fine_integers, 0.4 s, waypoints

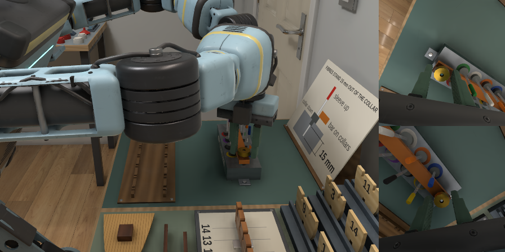R 562 -21 905, 0 -1 -100, 90 -44 0, 33. L 563 155 905, 0 -1 -100, 35 -94 0, 33. Base. Camera 418 -710 1303, 4 90 -44, 100 -4 0
56217,-2097,90494,26645,16575,-82,3280,56334,15482,90502,30867,5537,-53,3337,0,0,0

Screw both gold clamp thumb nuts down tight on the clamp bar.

56228,-2025,90593,16722,26630,-119,3280,56341,15510,90507,25548,18202,-113,3284,4,2,0
